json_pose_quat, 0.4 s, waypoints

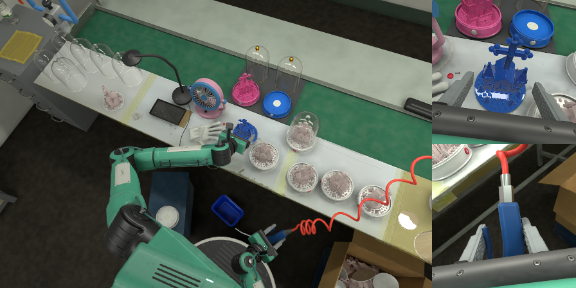R 372 -54 723, 84 -16 -52, -29 -94 -17, 53. L 605 301 827, 77 16 -62, 20 -98 0, 92. Base. Camera 204 -63 2012, 23 32 -92, 63 -77 -11
{"right": {"position": [0.372, -0.054, 0.723], "rotation": [0.003, -0.854, 0.171, -0.491], "gripper": 0.053}, "left": {"position": [0.605, 0.301, 0.827], "rotation": [0.044, -0.895, -0.090, -0.434], "gripper": 0.092}, "base": [0.000, 0.000, 0.000]}

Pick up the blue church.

{"right": {"position": [0.372, -0.054, 0.724], "gripper": 0.052}, "left": {"position": [0.625, 0.304, 0.799], "rotation": [0.048, -0.892, -0.105, -0.437]}}
